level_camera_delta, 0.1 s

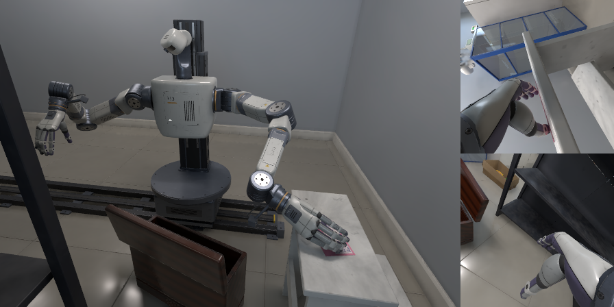R -664 399 911, 0 100 0, -6 0 -100, 96, tips 15 -12 123, 21 106 124, 4 106 125, -13 107 122, -28 104 102. L 273 469 517, 89 44 10, -14 6 99, 73, tips 14 -5 125, 20 -93 126, 4 -94 125, -12 -96 122, -27 -97 106. Base. Camera 983, 1 42 91, 100 -2 0

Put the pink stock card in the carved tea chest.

R500500500 L474501504500500500503t501503500i501499500m500499500r500500500l500500500 B500500500
